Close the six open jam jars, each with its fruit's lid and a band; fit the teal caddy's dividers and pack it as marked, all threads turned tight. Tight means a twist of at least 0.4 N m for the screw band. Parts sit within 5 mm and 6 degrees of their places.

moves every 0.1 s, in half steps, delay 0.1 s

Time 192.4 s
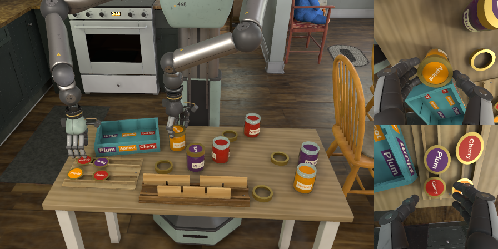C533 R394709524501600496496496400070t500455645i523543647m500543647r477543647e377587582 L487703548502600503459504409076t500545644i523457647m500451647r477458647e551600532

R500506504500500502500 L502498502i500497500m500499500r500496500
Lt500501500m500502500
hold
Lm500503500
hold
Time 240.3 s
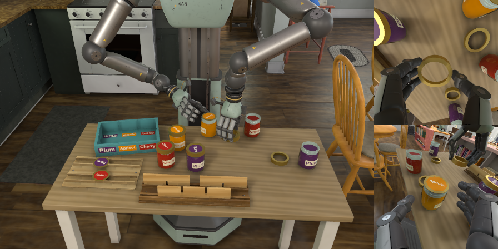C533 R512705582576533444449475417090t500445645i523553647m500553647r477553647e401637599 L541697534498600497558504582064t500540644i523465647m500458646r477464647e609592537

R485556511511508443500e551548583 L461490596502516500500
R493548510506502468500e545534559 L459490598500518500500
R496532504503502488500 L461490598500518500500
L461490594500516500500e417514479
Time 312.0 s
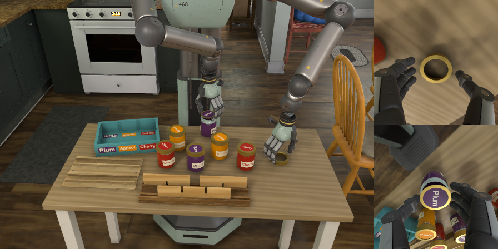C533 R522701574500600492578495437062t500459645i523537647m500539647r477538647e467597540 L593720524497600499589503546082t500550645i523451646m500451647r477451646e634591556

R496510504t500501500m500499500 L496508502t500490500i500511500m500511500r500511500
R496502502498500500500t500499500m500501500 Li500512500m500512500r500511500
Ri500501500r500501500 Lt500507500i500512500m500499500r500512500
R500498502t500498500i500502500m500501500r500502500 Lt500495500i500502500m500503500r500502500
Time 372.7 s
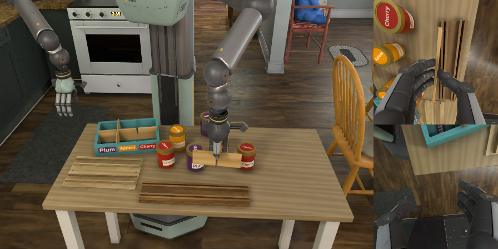C533 R370694581500600500489500401091t500445645i523554646m500553647r477554647e325584626 L523686489502600509481509402000t500510644i523493646m500493646r477492646e557575534

L422488574500536502500
L420494574500536502500
L422494574500536500500
L422494574500536500500
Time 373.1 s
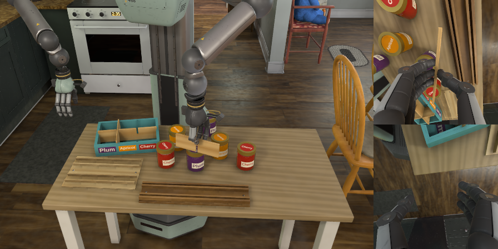C533 R370694581500600500489500401091t500445645i523554646m500553647r477554647e325584626 L506683504504600507455508411000t500510644i523493646m500493646r477492646e556572533

L422494576500536500500e451498477
L420494576500536500500e441496477
L420494574500536500500e431500474
L422496572502536500500e425504476
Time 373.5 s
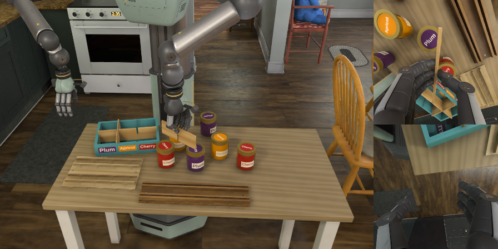C533 R370694581500600500489500401091t500445645i523554646m500553647r477554647e325584626 L488683520506600505433508426000t500510644i523493646m500493646r477492646e546571529

L422496574502536500500
L422494574500536500500
L424494574500534500500
L422494574502536500500
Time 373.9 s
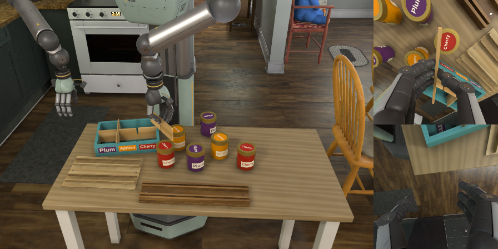C533 R370694581500600500489500401091t500445645i523554646m500553647r477554647e325584626 L471682536508600504415509447000t500510644i523493646m500493646r477492646e530572525

L420494574502536498500
L422496572500536498500e388504506
L424504570500534498500e387504514
L432526562502530500500e399522520
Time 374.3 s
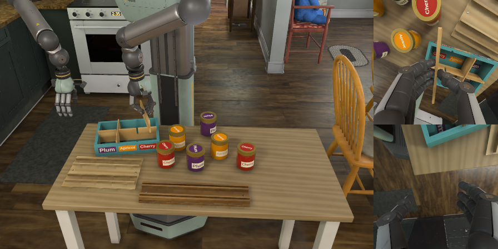C533 R370694581500600500489500401091t500445645i523554646m500553647r477554647e325584626 L453681552510599502404510472000t500510644i523493646m500493646r477492646e507573525

L447548551502526500500e419540524
L472548531500516500500e453540517
L493538512e481528509
L502522502e496516504
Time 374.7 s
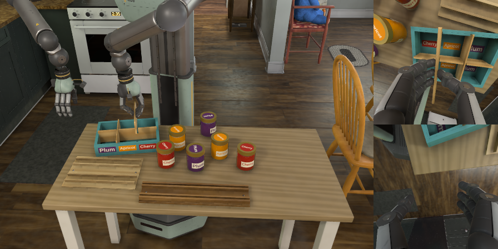C533 R370694581500600500489500401091t500445645i523554646m500553647r477554647e325584626 L443690561512599501401512488000t500510644i523493646m500493646r477492646e489580529

hold
hold
hold
hold
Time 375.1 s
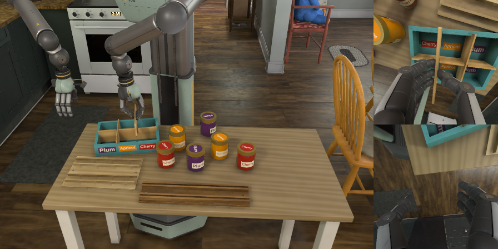C533 R370694581500600500489500401091t500445645i523554646m500553647r477554647e325584626 L443692561511599501401511488000t500510644i523493646m500493646r477492646e488582530

hold
L504498500
L506498500t500470482m500517492r500517492
hold
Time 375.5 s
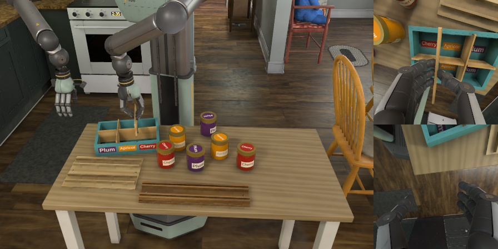C533 R370694581500600500489500401091t500445645i523554646m500553647r477554647e325584626 L443692561511599501401511488000t500510644i523493646m500493646r477492646e488582530

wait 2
L502500502
L502502502500502502500
L504506502
L504512500
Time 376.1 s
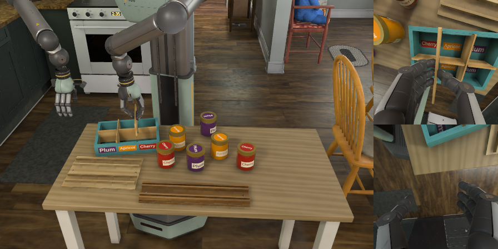C533 R370694581500600500489500401091t500445645i523554646m500553647r477554647e325584626 L443693561511599501401511488000t500509644i523492646m500492646r477492646e489582529

L502512500
L502512502
L502516502
L502520502
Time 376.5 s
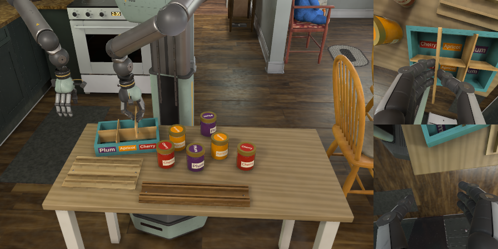C533 R370694581500600500489500401091t500445645i523554646m500553647r477554647e325584626 L443696561510599501401510488000t500509644i523492646m500492646r477492646e489584530

L502522502
L504524500
L504518500
L502510502
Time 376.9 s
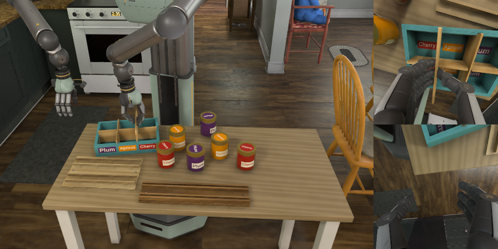C533 R370694581500600500489500401091t500445645i523554646m500553647r477554647e325584626 L443701561510599501401511488000t500509644i523492646m500492646r477492646e488587531

hold
hold
hold
L502508500
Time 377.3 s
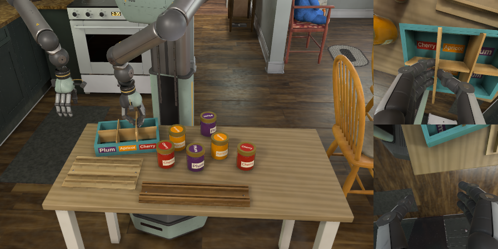C533 R370694581500600500489500401091t500445645i523554646m500553647r477554647e325584626 L443702561511599501401511488000t500509644i523492646m500492646r477492646e488588531

L502516500
L502518502
L502514502t500471481i500518490m500518491
L504508502
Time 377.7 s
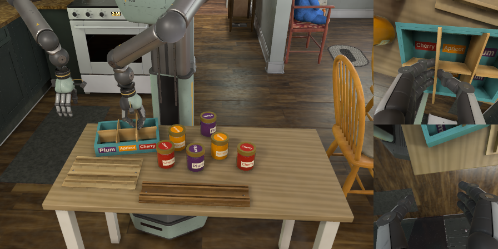C533 R370694581500600500489500401091t500445645i523554646m500553647r477554647e325584626 L443705561510599501401511488000t500509644i523492646m500492646r477492646e487590532

hold
L502500500
hold
Lt500477488i500514494m500513494r500513494
Lt500492496i500505498m500505498r500505498
L502498500t500501500i500499500m500499500r500499500
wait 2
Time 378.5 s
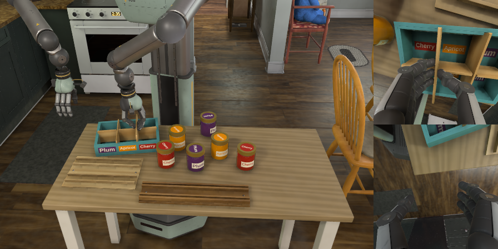C533 R370694581500600500489500401091t500445645i523554646m500553647r477554647e325584626 L443706561510599501401510488002t500511644i523491646m500491646r477491646e487591532

Lt500501500i500500499m500500499r500499500
Lt500503500i500498500m500498500r500497500
Lt500507500i500494500m500493500r500493500
Lt500508500i500493500m500493500r500494500
L504494502t500509501i500495500m500495500
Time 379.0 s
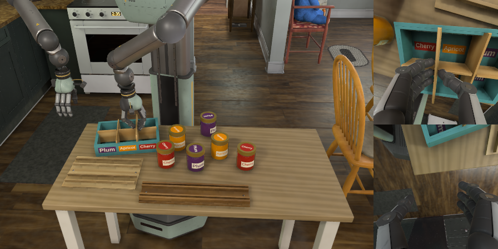C533 R370694581500600500489500401091t500445645i523554646m500553647r477554647e325584626 L443706561510599501401510488010t500514644i523487646m500487646r477486646e487591532

L504484502t500505501i500500501m500500501r500501500
L502476498500500504500t500498501i500504500m500504500r500505500
L502470496500500508500m500505500
L504476492499500512500t500495500i500505500m500506500r500505500
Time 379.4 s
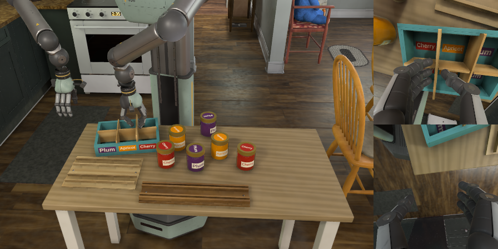C533 R370694581500600500489500401091t500445645i523554646m500553647r477554647e325584626 L443702561509600501401509488015t500519645i523486647m500486647r477487647e489589531

L505486488499500514500t500495500i500505500m500505500r500505500
L504494492499500512500t500495500i500505500m500505500r500505500
Lt500495500i500505500m500506500r500505500
Lt500495500i500505500m500505500r500505500
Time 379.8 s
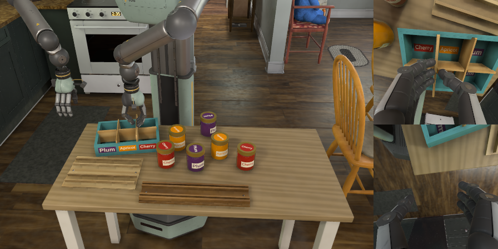C533 R370694581500600500489500401091t500445645i523554646m500553647r477554647e325584626 L444700559500600500401500488004t500513645i523491647m500492647r477492647e496586528

Lt500495500r500503500
Lt500495500
Lt500498499m500502499r500502499
Lt500492496i500505498m500506497r500504498
L502504500t500497498i500502499m500504498r500502499
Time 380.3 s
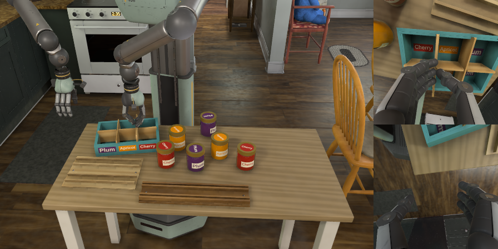C533 R370694581500600500489500401091t500445645i523554646m500553647r477554647e325584626 L443700559500600500401500489000t500509645i523495647m500494647r477496647e496586528

L502512500t500497499m500503499
L502516502
L502518502
L502520502
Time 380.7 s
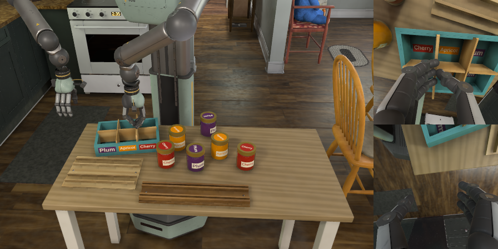C533 R370694581500600500489500401091t500445645i523554646m500553647r477554647e325584626 L443702559500600500401500488000t500508645i523498645m500494647r477498645e496588528

L502520502
L502518500
L504518500
L502512502
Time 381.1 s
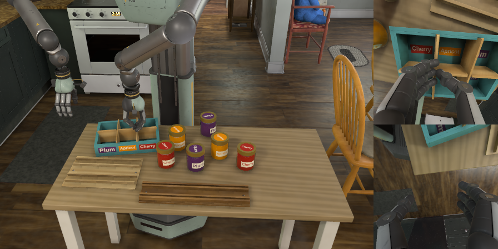C533 R370694581500600500489500401091t500445645i523554646m500553647r477554647e325584626 L443706559500600500401500488000t500508645i523498645m500494647r477498645e495591529

hold
Lm500505499r500499502
hold
hold
L500496500
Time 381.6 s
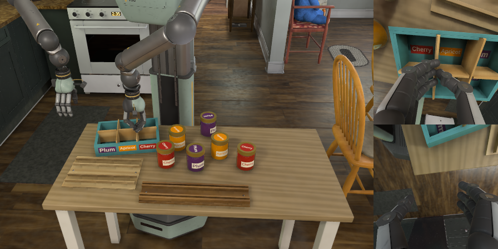C533 R370694581500600500489500401091t500445645i523554646m500553647r477554647e325584626 L444707559500600500401500489000t500508645i523499644m500494648r477500645e495591529

L502480500
L520462495t500504500i500492502m500497499r500492502
L547448491t500523502i500476504m500477502r500473503
L573454482t500536502i500463503m500463501r500459502e569456480
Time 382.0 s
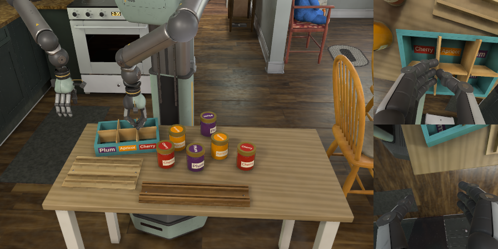C533 R370694581500600500489500401091t500445645i523554646m500553647r477554647e325584626 L446701558500600500401500489000t500510645i523494646m500493647r477495647e497588528

L594474475500500498500t500539499i500461500m500461499r500459499e581466484
L604488472e595472489
L602492472i500483497m500485497r500486497e606484498
L600494471e620504511
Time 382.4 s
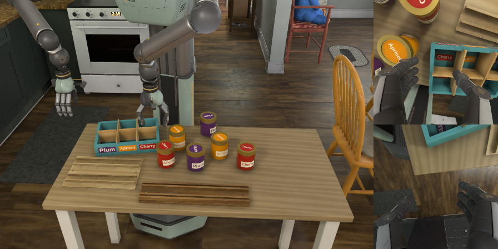C533 R370694581500600500489500401091t500445645i523554646m500553647r477554647e325584626 L466696552501600500401501489076t500548646i523455648m500454648r477453647e515581525

L602494474i500496499
L604494474500500498500t500502500r500499500e621500529
L604494472e618500539
L604496472e613500548
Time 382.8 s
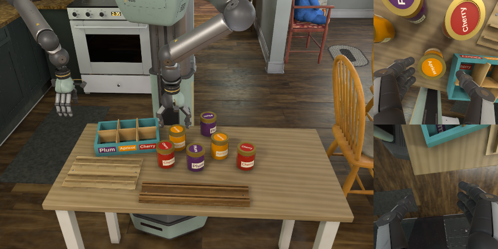C533 R370694581500600500489500401091t500445645i523554646m500553647r477554647e325584626 L488695545502600500401502489085t500552645i523449647m500449646r477449646e542580528

L600494471500498498500e607498554
L600494473e597496559
L600496473500500498500e585488559
L600494471e575484560
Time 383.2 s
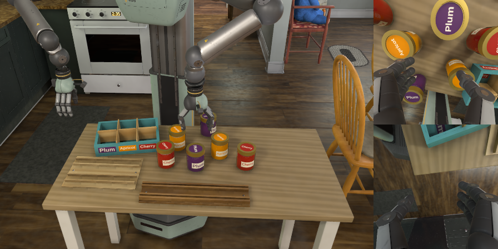C533 R370694581500600500489500401091t500445645i523554646m500553647r477554647e325584626 L511694539503600500401503488086t500553645i523449647m500449646r477449646e567579540

L594494471e563484558
L575496480
L553496487500500498500
L526496493
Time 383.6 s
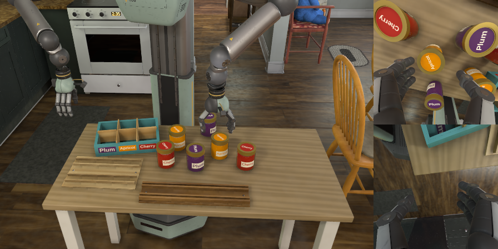C533 R370694581500600500489500401091t500445645i523554646m500553647r477554647e325584626 L530693533503600500401503488086t500553645i523449647m500449646r477449646e582576553

hold
hold
hold
hold
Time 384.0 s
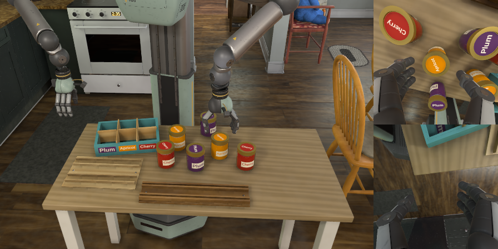C533 R370694581500600500489500401091t500445645i523554646m500553647r477554647e325584626 L531693532504600500401504488086t500553645i523449647m500449646r477449646e583576555

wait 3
L498500504
hold
hold
L502508500
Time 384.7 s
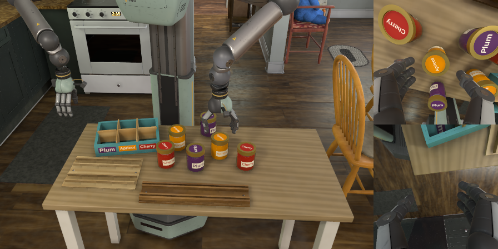C533 R370694581500600500489500401091t500445645i523554646m500553647r477554647e325584626 L531693533504600500401504488086t500553645i523449647m500449646r477449646e583576555

L504522500
L502536502
L500542500t500497500i500502500m500502500r500502500
L500536500t500493500i500505500m500506500r500506500
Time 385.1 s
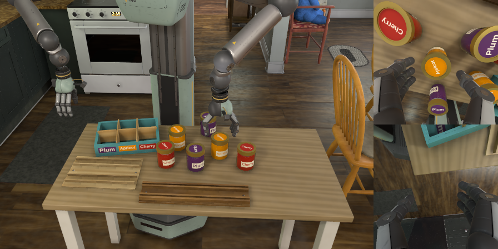C533 R370694581500600500489500401091t500445645i523554646m500553647r477554647e325584626 L532698533504600500401504488086t500553645i523449647m500449646r477449646e582578553

L500522502t500490500i500509500m500509500r500509500
Lt500489500i500511500m500511500r500511500
Li500512500m500511500r500511500
L500498502t500494500i500512500m500500501r500511500
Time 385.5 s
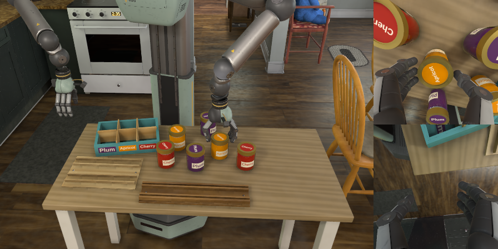C533 R370694581500600500489500401091t500445645i523554646m500553647r477554647e325584626 L532703532504600500401504488070t500545645i523457647m500457646r477457646e580580552

Lt500505500i500507500m500501500r500507500
Lt500491499i500504499m500508499
L500498502t500476496i500509498m500517498r500510498
L500492502t500464491i500514497m500521497r500515497
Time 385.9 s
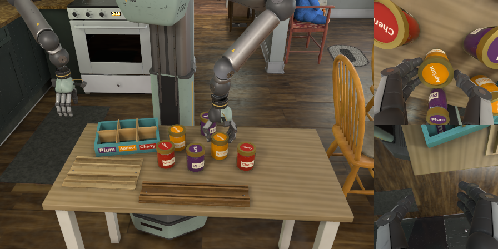C533 R370694581500600500489500401091t500445645i523554646m500553647r477554647e325584626 L532703532504600500401504488069t500545645i523465647m500458647r477465647e580580552

L500484502i500514497r500515497
L500472502t500463489i500520496m500527496r500521496
L498464502m500527495r500521495
L498464502
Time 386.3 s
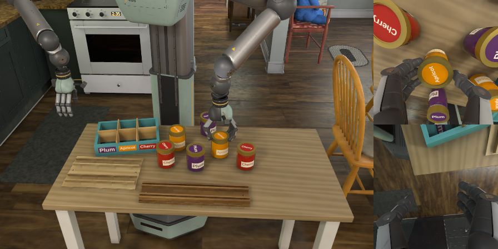C533 R370694581500600500489500401091t500445645i523554646m500553647r477554647e325584626 L532701532504600500401504488065t500541645i523466646m500458647r477466646e581579553

L500474502
L500486502
hold
hold
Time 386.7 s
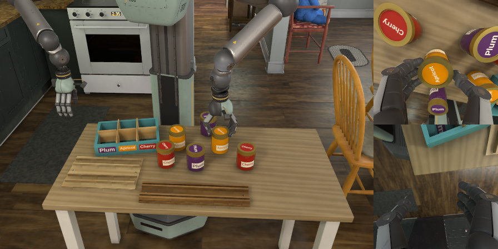C533 R370694581500600500489500401091t500445645i523554646m500553647r477554647e325584626 L532696532504600500401504488065t500541645i523467646m500459647r477466646e583577554

L498484502
L496468504
L488444505
L475426509
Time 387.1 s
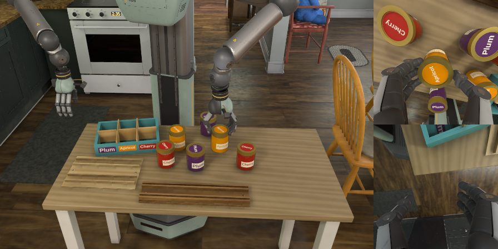C533 R370694581500600500489500401091t500445645i523554646m500553647r477554647e325584626 L531693532504600500401504488065t500541645i523467646m500459647r477466646e583576555

L449424511
L425438514
L407458517
L399476518
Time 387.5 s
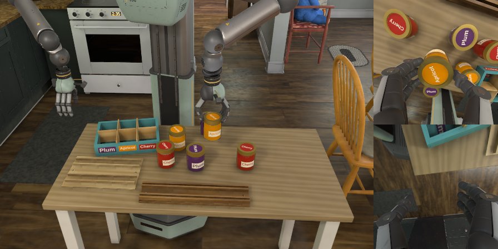C533 R370694581500600500489500401091t500445645i523554646m500553647r477554647e325584626 L521679534503600500401503488065t500541645i523467646m500459647r477466646e581573552

L399486520e404494425
L397488520
L399488522
L397490522e389498446
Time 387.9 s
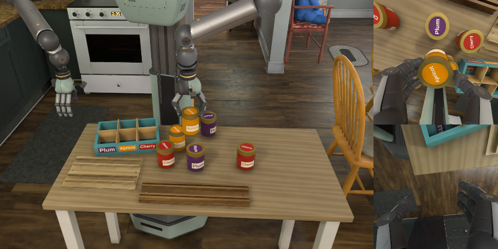C533 R370694581500600500489500401091t500445645i523554646m500553647r477554647e325584626 L499675538504600500401504488065t500541645i523467646m500459647r477466646e562572536

L397490520e379482451
L399488518e380478465
L397488518
L397490520
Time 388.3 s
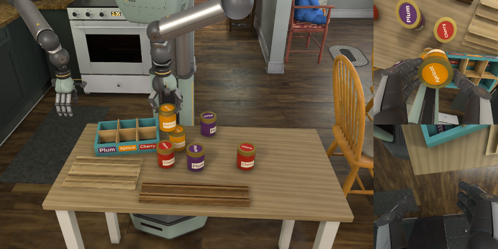C533 R370694581500600500489500401091t500445645i523554646m500553647r477554647e325584626 L476674542504600501401504488065t500541645i523467646m500459647r477466646e536570526

Re500500498 L401488521e386488492
Re500500498 L399490520e382476499
L399494518e389484508
L405504519
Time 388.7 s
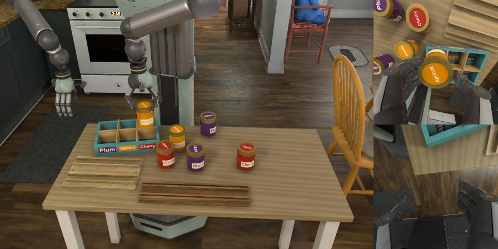C533 R370694581500600500489500401091t500445645i523554646m500553647r477554647e325584626 L453672546504600501401504488065t500541645i523467646m500459647r477466646e511567524

L421526516
L445546513
L474544507
L494530502
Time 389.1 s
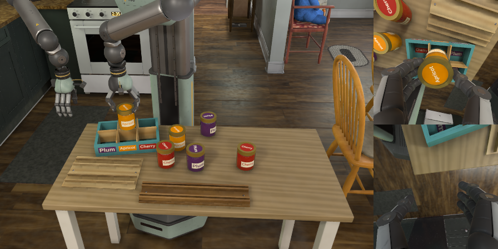C533 R370694582500600500489500401091t500445645i523554646m500553647r477554647e325584626 L435678550504600501401504488065t500541645i523467646m500459647r477466646e493572527

L502512500
hold
L504496502498500500500
hold
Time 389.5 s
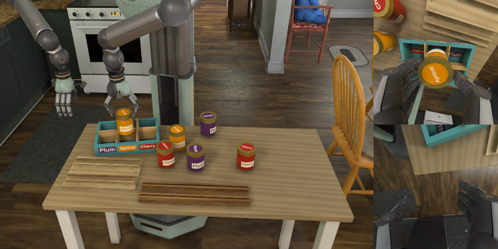C533 R370694581500600500489500401091t500445645i523554646m500553647r477554647e325584626 L433683550503600501401503488065t500541645i523467646m500459647r477466646e491575528

hold
hold
hold
L506496500
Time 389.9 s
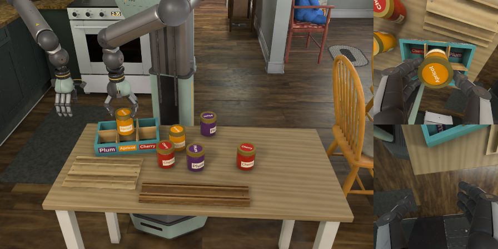C533 R370694581500600500489500401091t500445645i523554646m500553647r477554647e325584626 L433683550504600500401504488065t500541645i523467646m500459647r477466646e491575528

hold
hold
hold
L502504502
L502514504
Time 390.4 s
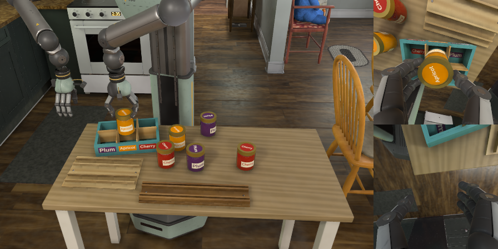C533 R370694581500600500489500401091t500445645i523554646m500553647r477554647e325584626 L434683550504600500401504488065t500541645i523467646m500459647r477466646e491575528

L502526504
L502534502
L502546502
L502552502
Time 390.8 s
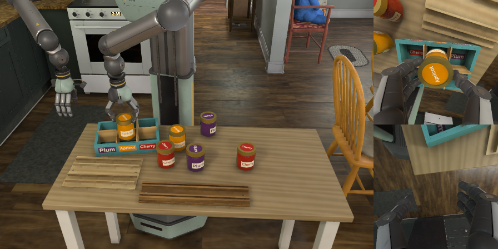C533 R370694581500600500489500401091t500445645i523554646m500553647r477554647e325584626 L434690550504600500401504488065t500541645i523467646m500459647r477466646e490579529

L502544502
L502530500
L504520500
L502516502t500472493i500514497m500520497r500515497
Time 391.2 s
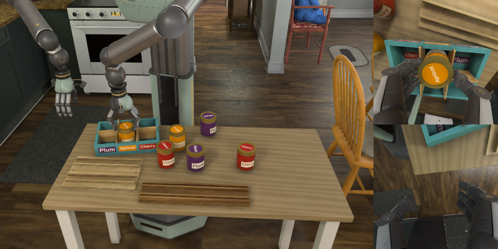C533 R370694581500600500489500401091t500445645i523554646m500553647r477554647e325584626 L434700550504600500401504488065t500541645i523467646m500459647r477466646e489586530

Lt500490499i500505500m500507500r500505500
L502498502t500501500i500500501m500500501r500499500
Li500499500m500499500
Lr500499500
